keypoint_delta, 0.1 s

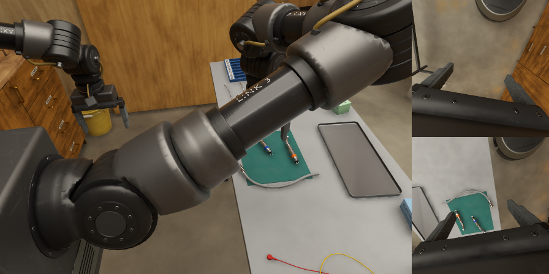R 95 496 559, 0 100 0, -100 0 -8, 110. L -333 516 676, 0 100 0, -100 0 -8, 110. Camera 1542, -5 65 76, 100 8 0

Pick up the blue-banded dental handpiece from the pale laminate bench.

R500522500 L499522500
